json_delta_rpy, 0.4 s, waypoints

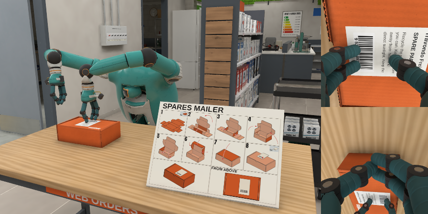R 527 -243 164, 19 20 -96, -98 4 -19, 0, tips 0 -5 144, 12 4 146, -12 3 146. L 547 -35 100, 0 0 -100, 100 -1 0, 36, tips 0 27 145, 12 -26 147, -12 -26 147. Base. Camera 1716 855 501, -89 -39 -24, -39 92 -1

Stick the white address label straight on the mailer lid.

{"right": {"position": {"x": -1.0, "y": -2.9, "z": 0.2}, "rotation": {"roll": -1.0, "pitch": 0.3, "yaw": -0.3}, "thumb": {"thumb_x": 0.0, "thumb_y": 0.6, "thumb_z": -0.2}, "index": {"index_x": 0.0, "index_y": -0.9, "index_z": -0.3}, "middle": {"middle_x": 0.0, "middle_y": -0.5, "middle_z": -0.2}}, "left": {"position": {"x": 0.4, "y": 0.1, "z": -0.2}, "thumb": {"thumb_x": 0.0, "thumb_y": 0.1, "thumb_z": 0.0}, "index": {"index_x": 0.0, "index_y": -0.1, "index_z": -0.1}, "middle": {"middle_x": 0.0, "middle_y": 0.1, "middle_z": -0.1}}}
